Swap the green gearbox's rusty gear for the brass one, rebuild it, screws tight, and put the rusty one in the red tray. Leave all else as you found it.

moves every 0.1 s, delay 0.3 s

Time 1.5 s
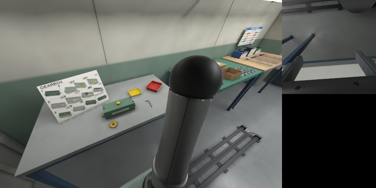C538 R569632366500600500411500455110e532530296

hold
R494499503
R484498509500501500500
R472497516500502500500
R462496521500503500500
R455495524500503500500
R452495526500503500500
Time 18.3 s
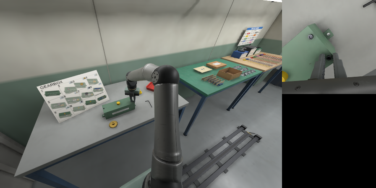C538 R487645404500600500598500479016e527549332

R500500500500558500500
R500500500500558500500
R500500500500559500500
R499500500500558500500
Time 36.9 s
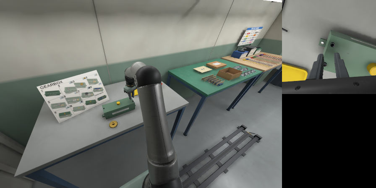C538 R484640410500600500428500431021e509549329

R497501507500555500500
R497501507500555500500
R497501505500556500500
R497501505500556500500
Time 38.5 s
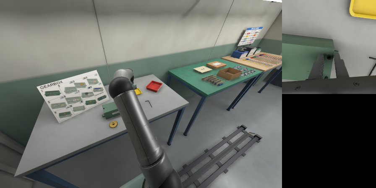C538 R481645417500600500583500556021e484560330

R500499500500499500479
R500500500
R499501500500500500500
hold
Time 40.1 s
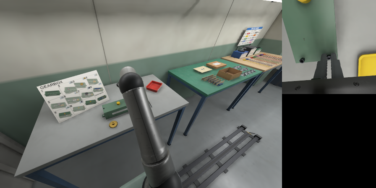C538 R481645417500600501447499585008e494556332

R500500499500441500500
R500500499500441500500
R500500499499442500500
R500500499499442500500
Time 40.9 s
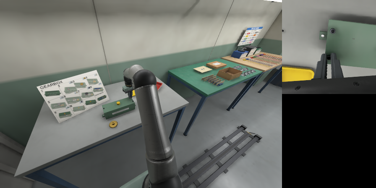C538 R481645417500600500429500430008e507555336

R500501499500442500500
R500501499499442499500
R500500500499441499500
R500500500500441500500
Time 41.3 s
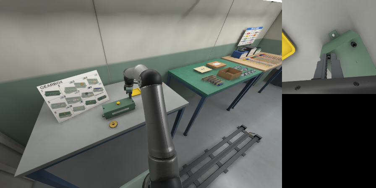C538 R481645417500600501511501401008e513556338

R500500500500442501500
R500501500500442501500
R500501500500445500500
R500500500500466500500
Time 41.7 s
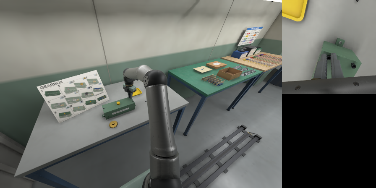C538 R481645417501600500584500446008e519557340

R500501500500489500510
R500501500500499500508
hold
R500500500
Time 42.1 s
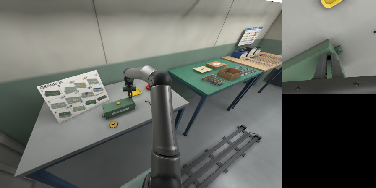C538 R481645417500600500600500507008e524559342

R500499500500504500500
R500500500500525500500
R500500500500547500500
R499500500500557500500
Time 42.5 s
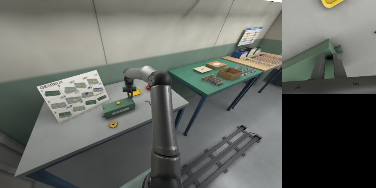C538 R481645417500600500600500506016e524559342

R500500500500558500500
R500500500500558500500
R500499500500559500500
R500500500500559500500
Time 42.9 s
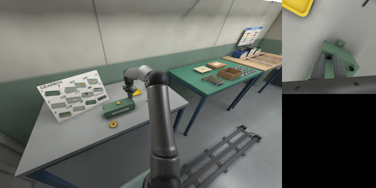C538 R481645417500600500580500440016e520558340

R500500500500558500500
R500500500500558500500
R500500500500559500500
R500500500500559500500
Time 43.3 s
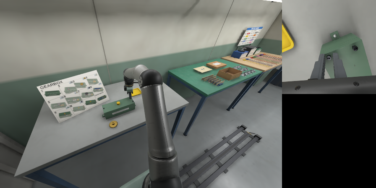C538 R481645417500600500504500400016e514556338

R500500500500558500500
R500500500500558500500
R500500500500558500500
R500500500500558500500
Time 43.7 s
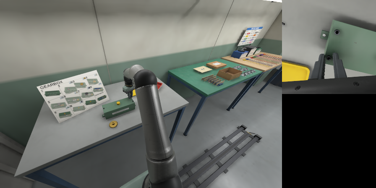C538 R481645417500600500424500435016e508555336

R500500500500558500500
R500500500500558500500
R500500500500559500500
R500500500500558500500
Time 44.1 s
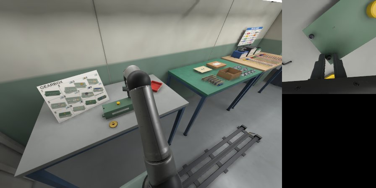C538 R481645417500600500402500519016e502555334

R500500500500558500500
R500500500500558500500
R500501500500559500500
R500501500500559500500
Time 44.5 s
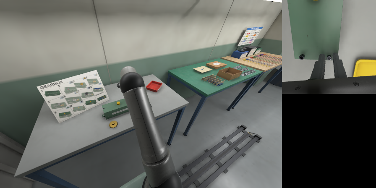C538 R481645417500600500453500588016e495556332

R500500500500558500500
R500500500500558500500
R500500500500554500500
R500500500500533500500
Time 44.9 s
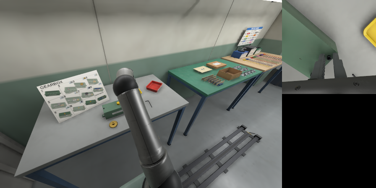C538 R481645417500600500540500592016e489558331

R500500500500511500500
R500500500500502500500
hold
hold
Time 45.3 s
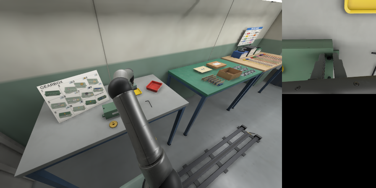C538 R481645417500600500586500550016e484560330

R500500500500500500484
hold
hold
hold
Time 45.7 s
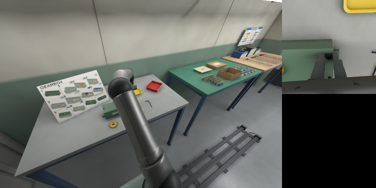C538 R481645417500600500587500550015e484560330

R500500500500495500500
R500500500500475500500
R500500500500453500500
R500500500500443500500
R500500500500442500500
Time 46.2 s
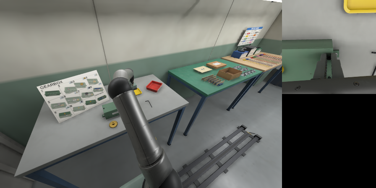C538 R481645417500600500585500552009e484560330

R500500500500442500500
R500500500500441500500
R500500499500442500500
R500500499499442500500
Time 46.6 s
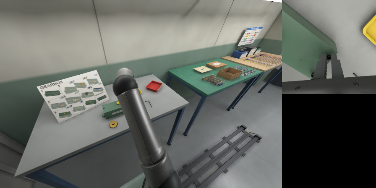C538 R481645417500600500523500597009e490558331

R500500499499442500500
R500500499499441500500
R500500499499441500500
R500500499499442500500
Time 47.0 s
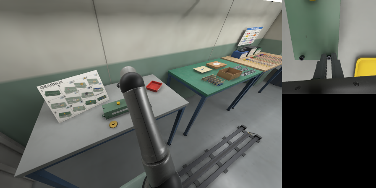C538 R481645417500600500438500578009e496556332

R500500499500442500500
R500500499500442500500
R500500499499442500500
R500500499499441500500
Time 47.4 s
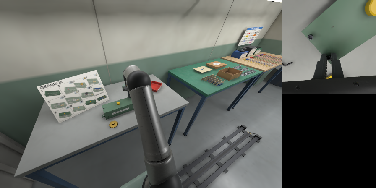C538 R481645417500600500400500500009e502555334

R500500499499441500500
R500500499500442500500
R500500499500442500500
R500500499500442500500
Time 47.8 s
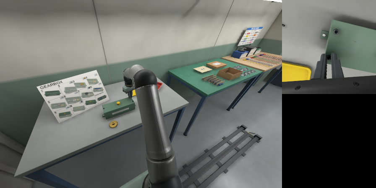C538 R481645417500600500437500422009e509555336

R500500500499442500500
R500500500499441500500
R500500500500441500500
R500500500500442500500
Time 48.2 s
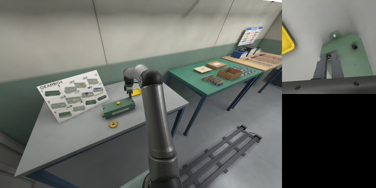C538 R481645417500600501522501402009e515556338

R500500500500442500500
R500500500500446501500
R500500500500466501500
R500500500500489500510
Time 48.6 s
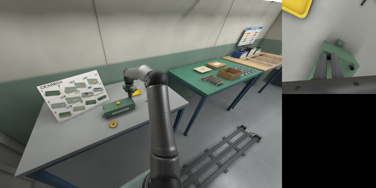C538 R481645417501600500590500456009e521558341

R500500500500499500507
R500500500500504500500
R500500500500525500500
R499500500500547500500
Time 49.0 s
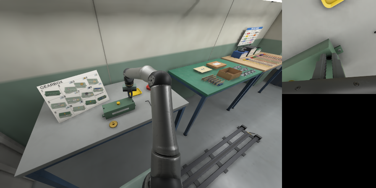C538 R481645417500600500600500507019e524559342

R499500500500557500500
R500500500500559500500
R500500500500558500500
R500500500500558500500
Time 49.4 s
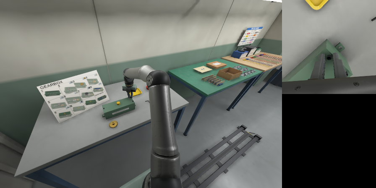C538 R481645417500600500596500470016e522558341

R500500500500559500500
R500500500500558500500
R501500500500558500500
R500500500500558500500
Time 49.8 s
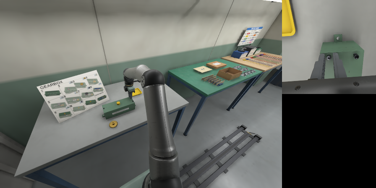C538 R481645417500600500536500407016e515556339

R500500499500558500500
R500500500500558500500
R500500500500559500500
R500500500500559500500
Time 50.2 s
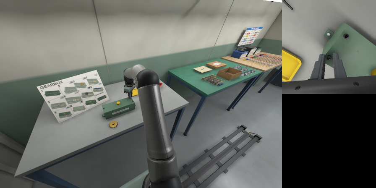C538 R481645417500600500450500413016e509555336

R500500500500558500500
R500501500500558500500
R500501500500558500500
R500500500500558500500
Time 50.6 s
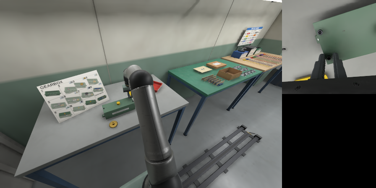C538 R481645417500600500401500486016e503555334

R500499500500559500500
R499500500500559500500
R500500500500558500500
R500500500500558500500
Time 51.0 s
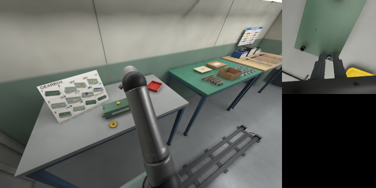C538 R481645417500600500427500568016e497556333

R500500500500558500500
R500500500500558500500
R500500500501559500500
R500500500501555500500
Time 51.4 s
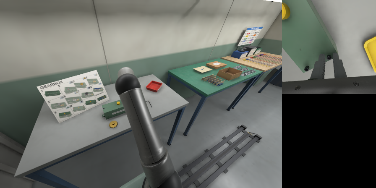C538 R481645417500600500507500600016e490558331

R500500500500533500500
R500501500500511500500
hold
hold
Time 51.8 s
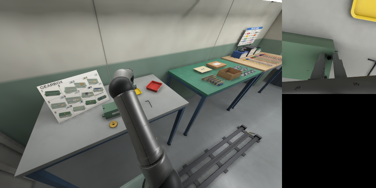C538 R481645417500600500581500558016e484560330

R500500500500499500484
hold
R500500499499500500500
hold
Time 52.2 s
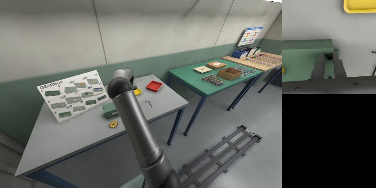C538 R481645417500600500587500550016e484560330

R500500499500496500500
R500500499500475500500
R500500499500453500500
R500500499499443500500
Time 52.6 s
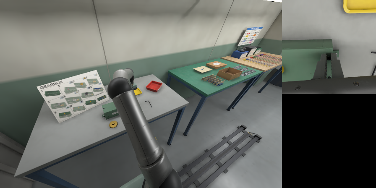C538 R481645417500600500587500550009e484560330

R500500499499441500500
R500500499499441500500
R500500499500442500500
R500500499500441500500
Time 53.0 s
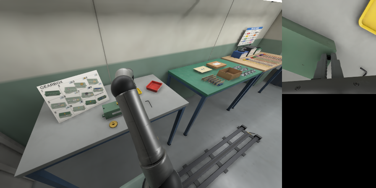C538 R481645417500600500544500590008e488558331

R500500499499441500500
R500500499499441500500
R500500500499441500500
R500500499499442500500
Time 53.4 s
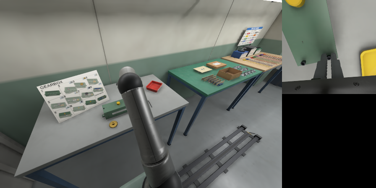C538 R481645417500600501457499590008e494556332

R500500499500442500500
R500500499500441500500
R500500500499441500500
R500500500499441500500
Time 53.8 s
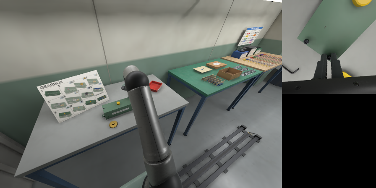C538 R481645417500600500403500523008e501555334

R500500500500442500500
R500500499500442500500
R500500499500442500500
R500500500500442500500
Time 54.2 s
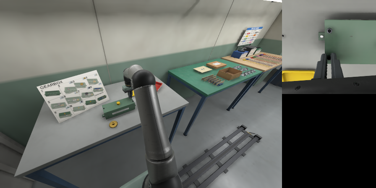C538 R481644417500600500422500438008e507555336

R500500500500442500500
R500500500500441500500
R500500499500441500500
R500500499500442500500
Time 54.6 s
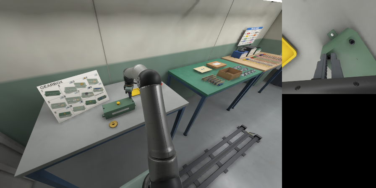C538 R481644417500600500499500400008e513556338

R500500499499442500500
R500500499499442500500
R500500500500446500500
R500500500500466500500
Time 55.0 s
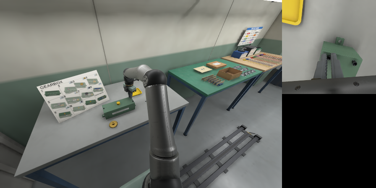C538 R481644417500600501578500437008e519557339

R500500500500488500510
R500500499500499500508
hold
hold
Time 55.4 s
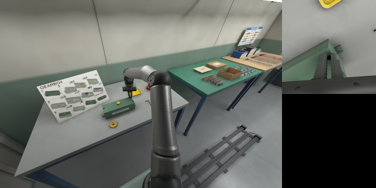C538 R481644417500600500600500506008e524559342

R500501501500504500500
R500501501500525500500
R500500500500547500500
R499499499500556500500
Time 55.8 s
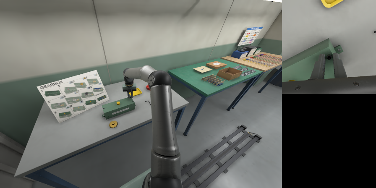C538 R481644416500600500600500507016e524559342

R500500500500558500500
R500500500500558500500
R500500500500558500500
R500500500500559500500
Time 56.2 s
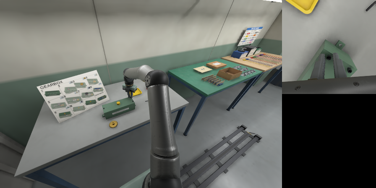C538 R481645417500600500586500450016e520557340

R500500500500559500500
R500499500500558500500
R500500500500558500500
R500500500500558500500
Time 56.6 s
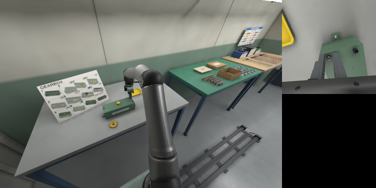C538 R481645417500600500514500401016e514556338

R500500500500558500500
R500500500500559500500
R500500500500559500500
R500500500500558500500
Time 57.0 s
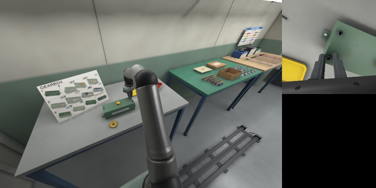C538 R481644417500600500432500427016e508555336

R500500500500558500500
R500500500500559500500
R500500500500559500500
R499500500500558500500
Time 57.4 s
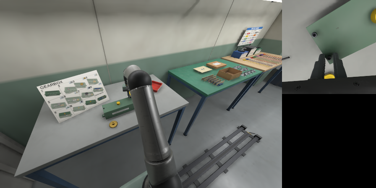C538 R481644417500600500400500507016e502555334

R499500500500558500500
R500500500500558500500
R501501500500559500500
R500500500500559500500
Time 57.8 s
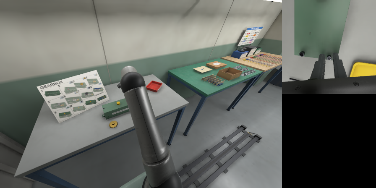C538 R481644417500600500444500583016e495556332

R500500500500558500500
R500500500500558500500
R500501500500554500500
R500500500500534500500
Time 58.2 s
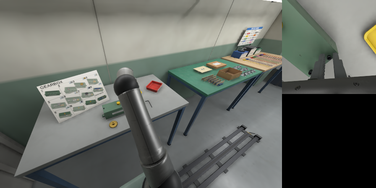C538 R481644417500600500530500596016e489558331

hold
R500500500
hold
R500500500500500500484
